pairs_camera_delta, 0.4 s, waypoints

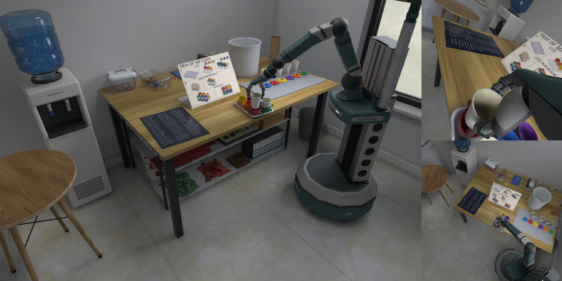R 276 -271 1804, -1 91 41, -96 -12 24, 58, tips 15 10 125, 21 83 126, 4 83 125. Base. Camera 1678, -4 -83 -56

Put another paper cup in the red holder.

position x=+2 y=+38 z=+25 rotation rx=-0.1 ry=-0.1 rz=+0.0 grip=-14 thumb thumb_x=+0 thumb_y=+5 thumb_z=+0 index index_x=+0 index_y=-3 index_z=+0 middle middle_x=+0 middle_y=-3 middle_z=+0 | base forward=+0 left=+0 turn_left=+0.0
